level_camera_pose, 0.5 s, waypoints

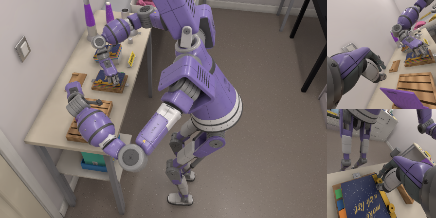R -250 1100 1110, 0 100 -1, 50 -1 -86, 16, tips 15 30 125, 24 61 125, 7 60 126, -10 40 66. L -365 956 875, -18 89 42, 36 46 -81, 13, tips 15 -33 124, 24 -61 125, 7 -61 125, -10 -40 66. Base. Camera 2012, 1 77 64, 100 -2 0
R438775527500600499550499414016t500500500i500500500m500500500r500500500 L409739469482589542536546419013t500500500i500500500m500500500r500500500 B500500500

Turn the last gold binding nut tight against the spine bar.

R438775528500600500508500400000t501510497i499495499m499493498r500500498 Lm500501500
